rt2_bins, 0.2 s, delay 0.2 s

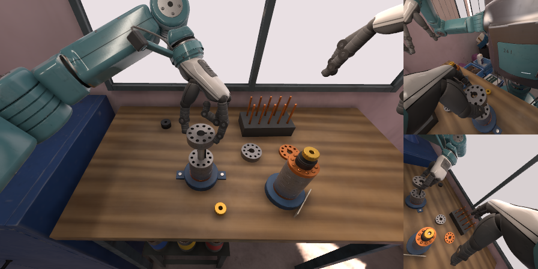R 437 -245 1124, 0 0 -100, 91 42 0, 96, tips 15 -12 123, 21 106 124, 4 106 125. L 439 5 1014, -38 16 -91, 38 92 0, 35, tips 16 -12 124, 15 -79 125, 7 -45 63. Base. Head 1 46. Camera 189 1 1267, 69 1 -72, 2 -100 0

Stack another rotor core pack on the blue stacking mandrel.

0 128 128 128 128 128 128 0 128 128 128 128 128 128 128 128 128 128 128 118 128 128 128 204 128 128 128 128 128 128 128 128 128 128 128 128 128 128
